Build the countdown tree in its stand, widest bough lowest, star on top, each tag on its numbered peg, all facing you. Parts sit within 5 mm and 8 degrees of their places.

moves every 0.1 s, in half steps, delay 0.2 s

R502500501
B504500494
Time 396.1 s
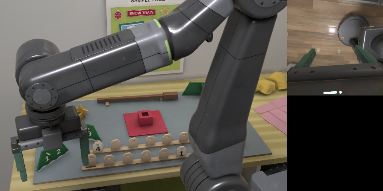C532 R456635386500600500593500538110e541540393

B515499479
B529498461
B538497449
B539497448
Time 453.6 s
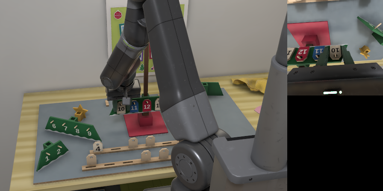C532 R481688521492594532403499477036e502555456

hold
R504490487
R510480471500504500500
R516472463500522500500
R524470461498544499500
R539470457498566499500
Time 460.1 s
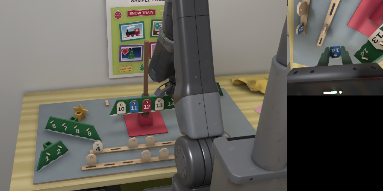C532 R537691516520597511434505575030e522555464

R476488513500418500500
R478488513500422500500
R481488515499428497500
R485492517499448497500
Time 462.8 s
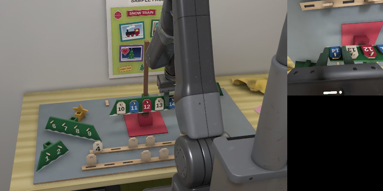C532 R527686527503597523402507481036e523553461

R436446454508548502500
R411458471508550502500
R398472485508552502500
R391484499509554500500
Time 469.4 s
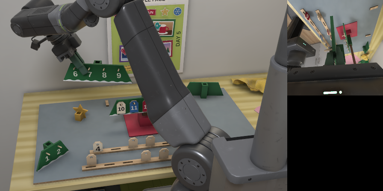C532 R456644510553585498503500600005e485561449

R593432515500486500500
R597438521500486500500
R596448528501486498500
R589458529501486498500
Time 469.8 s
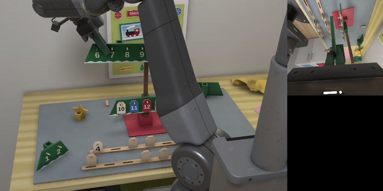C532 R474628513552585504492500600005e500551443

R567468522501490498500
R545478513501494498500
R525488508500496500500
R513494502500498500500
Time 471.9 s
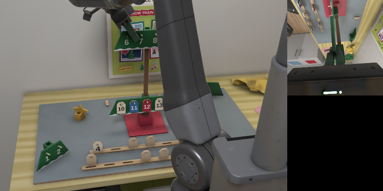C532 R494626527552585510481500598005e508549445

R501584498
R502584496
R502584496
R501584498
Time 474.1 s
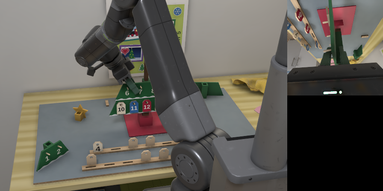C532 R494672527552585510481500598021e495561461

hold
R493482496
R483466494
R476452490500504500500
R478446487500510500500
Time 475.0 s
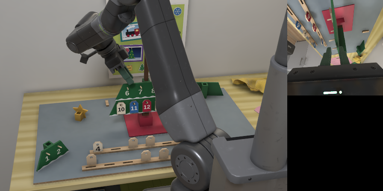C532 R490660522552586504493499600021e497557456

R572540422501574507500
R567556428503576508500
R558570433504574509500
R552578436505574507500
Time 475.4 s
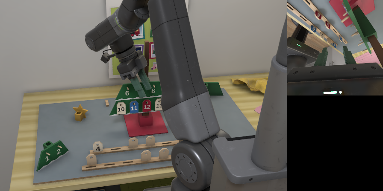C532 R504665507542589481542500591042e505553453

R542586443506574505500
R535592448506572505500
R524590456506566505500
R516582463507558504500
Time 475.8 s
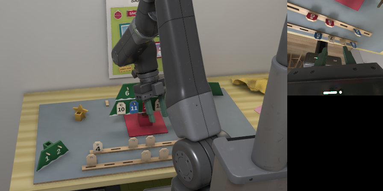C532 R514683494522592467584500554042e510554459

R509562473505538503500
R505542480502518501500
R504524488
R501512494
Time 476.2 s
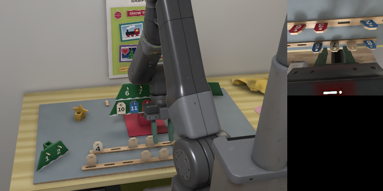C532 R517699487507593465598500521042e511559469

R499504497502500501500
R501500498
hold
R501498498
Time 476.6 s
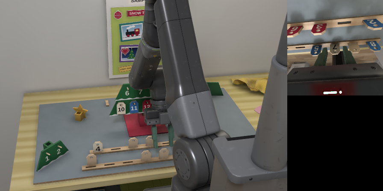C532 R517702486507593465598500520042e510561471

hold
hold
hold
R499500497
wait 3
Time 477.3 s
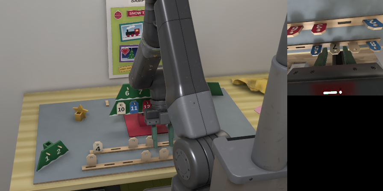C532 R517702486507593465598500520042e510561471

R501512494
R501524489
R501526489
R502520492
hold
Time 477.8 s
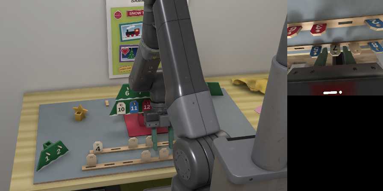C532 R517704485507593465598500520042e509563473

R502502496500500500500
hold
R501500498500500500460
R501500498500500500460
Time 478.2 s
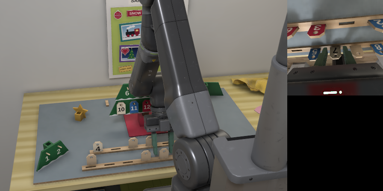C532 R517707484507593465598500520042e508565475

R501500498500500500460
hold
R501500498500500500470
hold
hold
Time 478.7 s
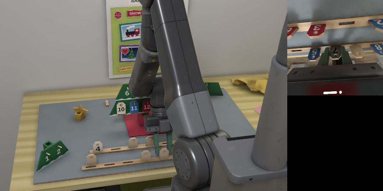C532 R517707484507593465598500520030e508565475

hold
R501486498
R500474500500494500500
R499468502500474500500
R499468506499454502500
R496464512501434503500
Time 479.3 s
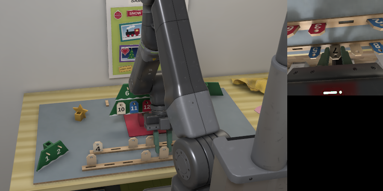C532 R517705484508593465598500522030e509563473

R495462520501420503500
R491462522499414502500
R489464526499414502500
R488464528501414503500
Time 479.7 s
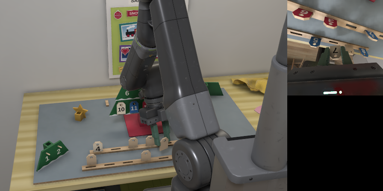C532 R516697487521594472578502563030e507558465

R488464528499414502500
R486466529499414502500
R484468532499414502500
R482468531500414500500
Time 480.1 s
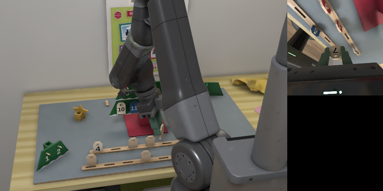C532 R514690493533594489524503597030e505554456

R482466531500414500500
R481468533499414502500
R479468532497414501500
R479470532498414499500
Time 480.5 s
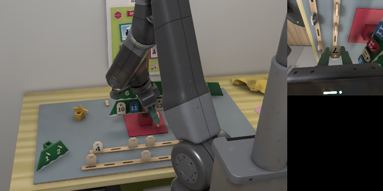C532 R510683500533594510461504592030e508550448

R479470534498414499500
R479472534500414500500
R477474533500416500500
R480478530498422499500
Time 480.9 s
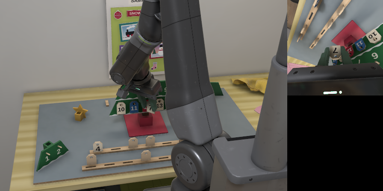C532 R505676507521594526414506550030e513547443

R483482530499430497500
R486488529501450498500
R490494524500470500500
R496496518500484500500
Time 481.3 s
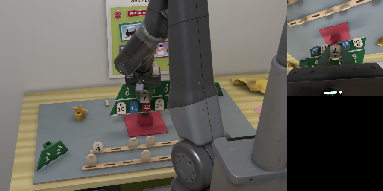C532 R500672514504594532400506495030e517546440

R499498511
hold
hold
hold
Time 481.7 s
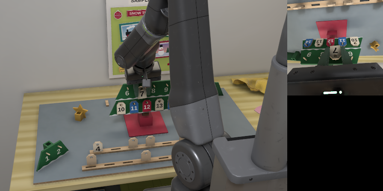C532 R499671519500594533402507480030e517546442

R502500501502500492500
R502502505504500487500
R500504513
R498504521502500496500
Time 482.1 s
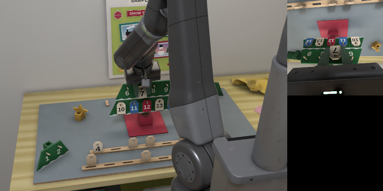C532 R499671519503594534403511480030e517546442

R498504521
R497504514500500500510
R498502508500500500506
hold
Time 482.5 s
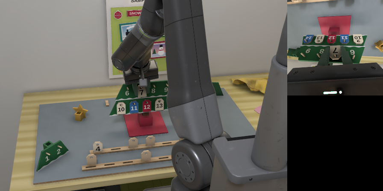C532 R499672523506594535403514480030e514548446

hold
hold
hold
hold
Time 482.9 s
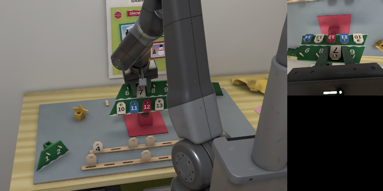C532 R498672524506594535403514480036e514548447

hold
hold
hold
hold
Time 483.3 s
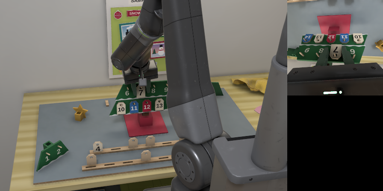C532 R498672524506594535403514480036e514548447

R503490486
R504482473500504500500
R514480467502522501500
R523488467501544503500
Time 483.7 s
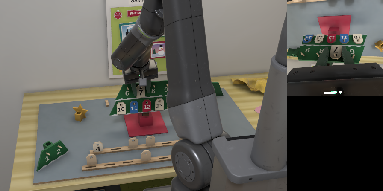C532 R498672523506594535403514480036e514548446

R539502466500566504500
R552512468501582503506
R558518469501588503500
R559520471501590503500
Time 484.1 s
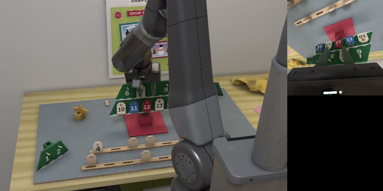C532 R505670515517594531402512518036e516546441

R558524473503590504500
R555526474504590502500
R554526473504590500500
R553526475504590500500
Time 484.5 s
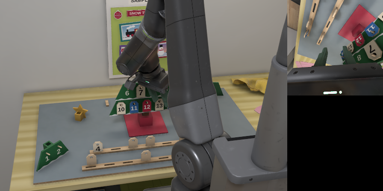C532 R517675509531594516434509575042e515547445

R553528475504590500500
R550528476503590499500
R548528475503588499500
R548530475503588499500
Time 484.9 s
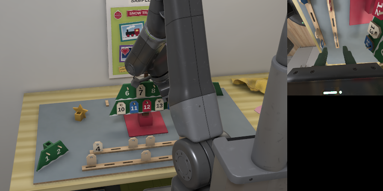C532 R528681504535594496495506600042e516550453

R546532476504590497500
R543534477504590497500
R540536478502588496500
R538536479502586496500
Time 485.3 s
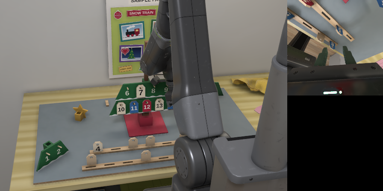C532 R538688499526594477558504581042e520554463

R530536479502578496500
R521534481502564496500
R513532484499540497500
R507530486500518500500
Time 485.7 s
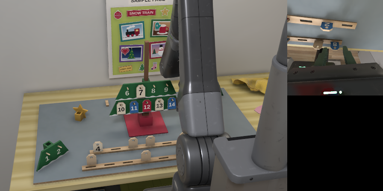C532 R545696495511594466594501533042e527559472

R503522490500506500500
R501510494
R500504496
hold
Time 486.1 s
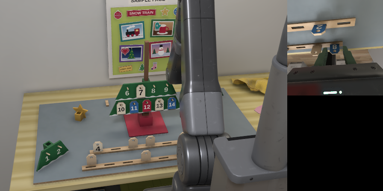C532 R547702492507593465598501519042e530562477

hold
hold
R499510493
R498522486
R500526487
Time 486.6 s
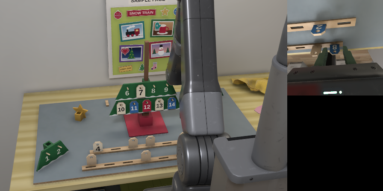C532 R547702492507593465598500520042e530563478

R500520491
R501510494
R500502496
hold
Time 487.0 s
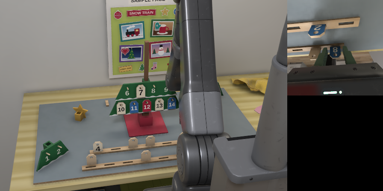C532 R547707490507593465598500520042e529565481

R499498497500500500460
R501500498500500500460
R501500498500500500460
R501500498500500500462
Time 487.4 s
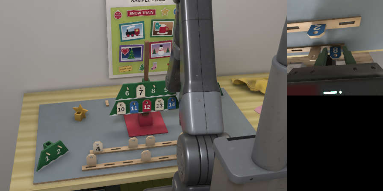C532 R547707490507593464598500520042e529566482

hold
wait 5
R499486497
R498472499500494500500
R495464502502472501500
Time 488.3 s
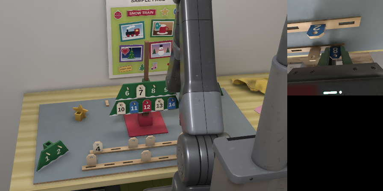C532 R547707490507593464598501520030e529566482

R493464505502450501500
R486462511500430500500
R479460516500418500500
R472460520502412501500
